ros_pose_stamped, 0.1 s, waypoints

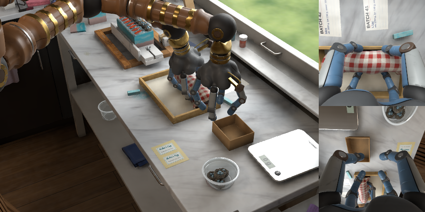R 728 -235 133, 0 0 -100, -71 70 1, 68, tips 0 -44 179, 44 0 179, 0 43 179, -44 0 179. L 790 22 40, 29 0 -96, 69 -69 20, 86, tips 0 52 178, 51 3 178, -3 -53 178, -53 -3 178. Base. Camera 134 -1141 965, 32 73 -61, 90 -43 -4
right_pose: {position: {x: 0.7279, y: -0.2349, z: 0.1332}, orientation: {x: 0.384, y: -0.923, z: -0.003, w: 0.001}}
right_gripper: {position: 0.0678}
right_thumb: {thumb_x: 0.0000, thumb_y: -0.0440, thumb_z: 0.1793}
right_index: {index_x: 0.0440, index_y: -0.0003, index_z: 0.1786}
right_middle: {middle_x: 0.0001, middle_y: 0.0434, middle_z: 0.1793}
right_ring: {ring_x: -0.0435, ring_y: 0.0000, ring_z: 0.1788}
left_pose: {position: {x: 0.7897, y: 0.0218, z: 0.0396}, orientation: {x: 0.911, y: 0.387, z: 0.133, w: 0.056}}
left_gripper: {position: 0.0855}
left_thumb: {thumb_x: 0.0000, thumb_y: 0.0522, thumb_z: 0.1782}
left_index: {index_x: 0.0508, index_y: 0.0027, index_z: 0.1780}
left_middle: {middle_x: -0.0029, middle_y: -0.0529, middle_z: 0.1779}
left_ring: {ring_x: -0.0532, ring_y: -0.0030, ring_z: 0.1783}
base: {forward: 0.0000, left: 0.0000, turn_left: 0.000}

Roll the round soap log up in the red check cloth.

right_pose: {position: {x: 0.7284, y: -0.2352, z: 0.1328}, orientation: {x: 0.385, y: -0.923, z: -0.003, w: 0.002}}
right_gripper: {position: 0.0675}
right_thumb: {thumb_x: 0.0000, thumb_y: -0.0438, thumb_z: 0.1787}
right_index: {index_x: 0.0441, index_y: -0.0004, index_z: 0.1785}
right_middle: {middle_x: 0.0002, middle_y: 0.0436, middle_z: 0.1793}
right_ring: {ring_x: -0.0431, ring_y: 0.0001, ring_z: 0.1788}
left_pose: {position: {x: 0.7889, y: 0.0221, z: 0.0401}, orientation: {x: 0.911, y: 0.387, z: 0.133, w: 0.056}}
left_gripper: {position: 0.0667}
left_thumb: {thumb_x: 0.0000, thumb_y: 0.0394, thumb_z: 0.1750}
left_index: {index_x: 0.0336, index_y: -0.0001, index_z: 0.1730}
left_middle: {middle_x: -0.0001, middle_y: -0.0351, middle_z: 0.1729}
left_ring: {ring_x: -0.0341, ring_y: -0.0001, ring_z: 0.1733}
base: {forward: 0.0004, left: -0.0003, turn_left: 0.000}
